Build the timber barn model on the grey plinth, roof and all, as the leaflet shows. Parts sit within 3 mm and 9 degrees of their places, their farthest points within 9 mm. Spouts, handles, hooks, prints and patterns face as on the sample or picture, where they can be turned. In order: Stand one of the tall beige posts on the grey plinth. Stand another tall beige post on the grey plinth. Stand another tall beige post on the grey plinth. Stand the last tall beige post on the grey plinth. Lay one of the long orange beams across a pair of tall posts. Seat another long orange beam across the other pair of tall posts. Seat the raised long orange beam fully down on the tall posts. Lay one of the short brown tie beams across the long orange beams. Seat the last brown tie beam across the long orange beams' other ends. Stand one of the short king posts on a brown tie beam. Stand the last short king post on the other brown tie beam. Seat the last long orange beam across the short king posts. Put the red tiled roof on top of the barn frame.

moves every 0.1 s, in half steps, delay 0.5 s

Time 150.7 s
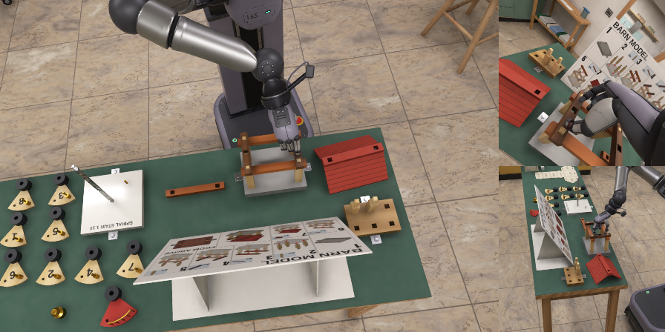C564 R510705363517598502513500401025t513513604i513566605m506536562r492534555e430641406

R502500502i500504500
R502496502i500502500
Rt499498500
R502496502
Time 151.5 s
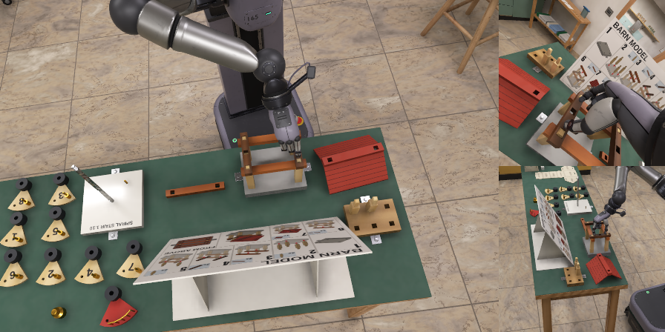C564 R510705363517599502513500401028t512512605i513568606m506536562r492534555e430640406

R500480502
R492464501t501501500
R466450497t501507500i501494499
R434452493t500502500i500498499
R400464490500502500500t501509499i501491499r500500499
R379478487t500499500i500501500r500499500
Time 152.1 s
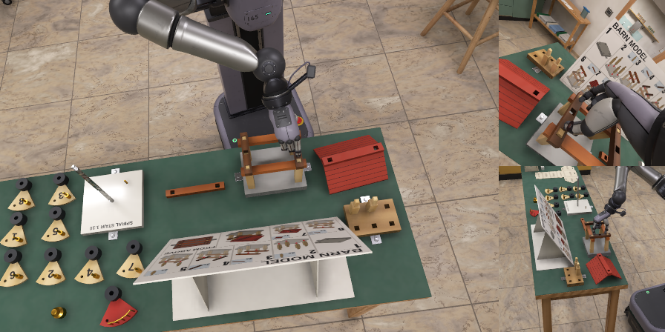C564 R510704363517599502513500401029t512511604i513568606m506536562r492534555e430640406

R377498487
R386516489r500500501
R422532494502500502500
R456540497
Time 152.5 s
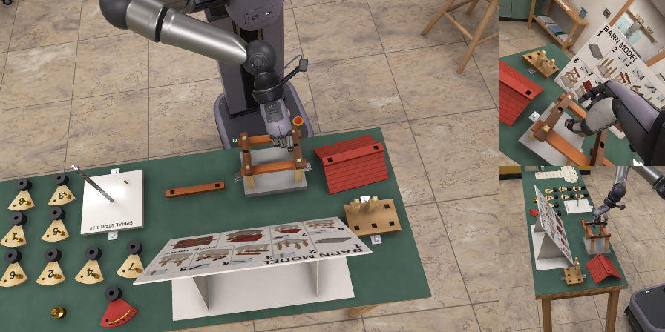C564 R504697362517599502513500401023t513514604i513564605m506536562r492534555e425639409

R484532499t500499500
hold
hold
hold
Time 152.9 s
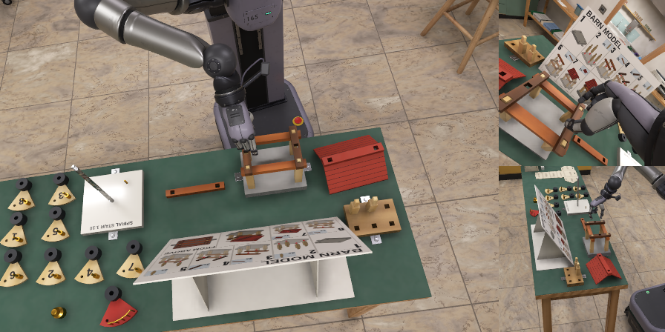C564 R484697360518598502512500401024t513514604i513565605m506536562r492534555e408644416

hold
hold
R502504502
R502508500498500500500
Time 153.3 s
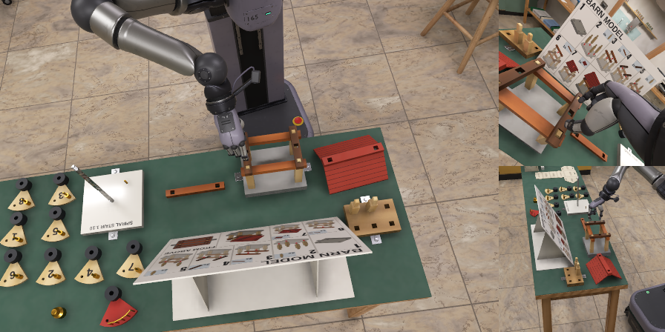C564 R480702359517599503512500401025t513513604i513565605m506536562r492534556e404648417

R502512500
R502512500
R502512502
R502512502
R502512502
R502514500i499501500
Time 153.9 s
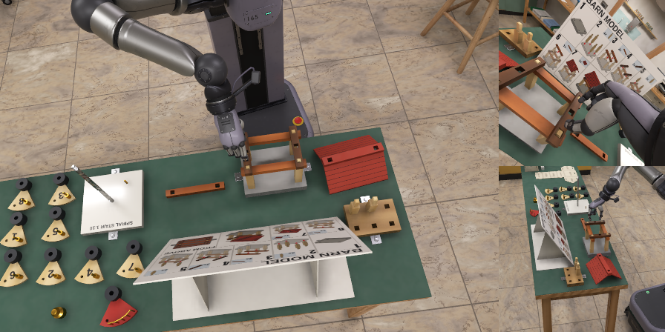C564 R480703359517599502512500401025t513513604i513565605m506536562r492534556e404648417

R502518500
R502522500i499501501
R502528500
R500532500
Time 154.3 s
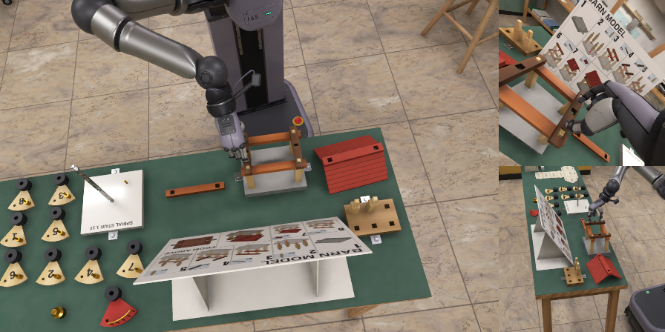C564 R480705359517599502512500401025t513513604i513565605m506536562r492534556e404649416

R500536498
R500540498t501500501
R500544498
R502504494502500500500t501499502i501500500
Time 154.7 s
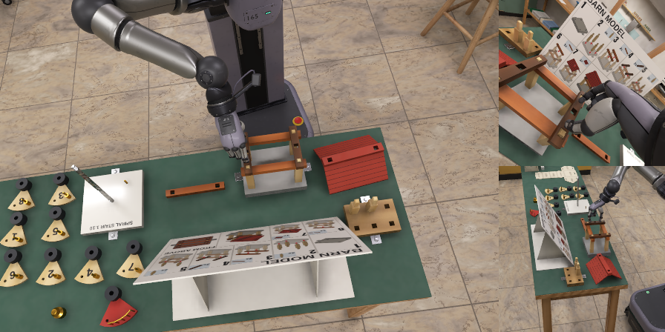C564 R481705359517598501513498401025t512513604i512565605m506536562r492534556e404649416

R502504496
hold
Rt501499501
Rt501500500
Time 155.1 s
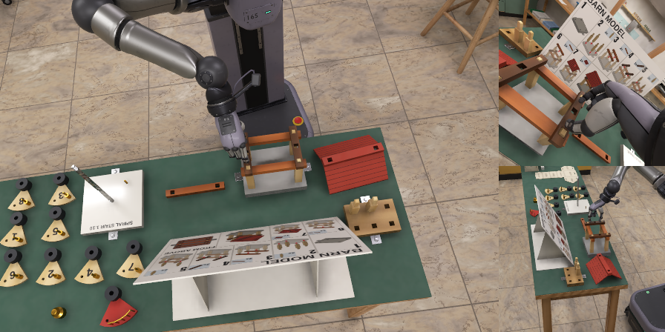C564 R481705359518598501513498401025t512514604i512566606m506536562r492534556e404649416

hold
R502504502t501497500i500502500
R502500502500502502500t501497500
R502496502
